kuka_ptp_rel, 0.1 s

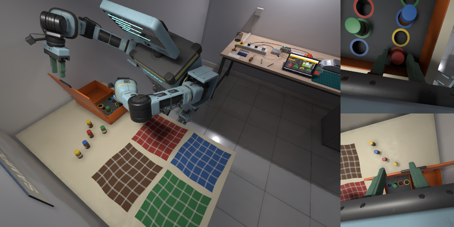R joints 149 40 -89 89 100 -94 38, 564 -210 389, 36 8 -93, 23 -97 1, 50. L joints 125 -5 -103 109 -100 61 40, 325 -153 74, 7 -30 -95, -97 -23 0, 40. Torso joints 389. Base. Camera 638 592 831, -49 -45 -74, -72 69 6

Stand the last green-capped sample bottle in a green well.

L: PTP_REL {A1 0.31, A2 0.17, A3 0.38, A4 0.27, A5 0.37, A6 0.25, A7 -0.01}
